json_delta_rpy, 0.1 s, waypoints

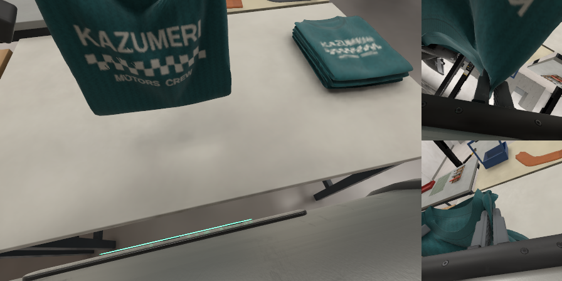R 451 -71 1187, 85 30 -42, 19 -94 -29, 6. L 451 118 1186, 86 -30 -42, 16 93 -34, 8. Base. Head -12 60. Camera 105 -14 1261, 49 -10 -87, -21 -98 0

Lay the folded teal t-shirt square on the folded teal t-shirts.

{"right": {"position": {"x": 0.5, "y": -0.8, "z": 0.3}}, "left": {"position": {"x": -0.9, "y": -0.5, "z": 0.0}, "rotation": {"roll": 0.1, "pitch": 0.6, "yaw": 0.4}, "grip": 0.06}, "base": {"forward": -9.4, "left": 0.1, "turn_left": -4.3}, "head": {"pan": -0.5, "tilt": -0.6}}
